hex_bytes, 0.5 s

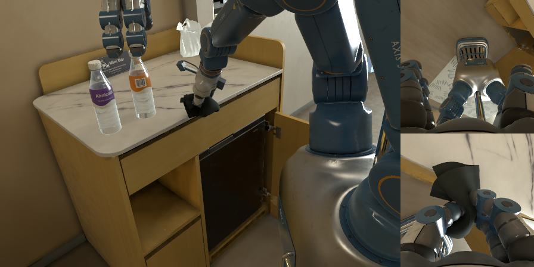R -25 384 862, -24 84 48, 42 -36 83, 4, tips 0 -13 115, 17 11 117, -16 16 119. L -101 98 477, 0 100 0, 3 0 100, 115, tips 0 72 116, 15 -71 117, -15 -71 117. Camera 1247, -4 51 86, 100 8 0

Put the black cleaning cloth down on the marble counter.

B37BF5AF2A435B29FBFFF80080080080480C80680080D8047FF800800800800800000800800800800800800800800800
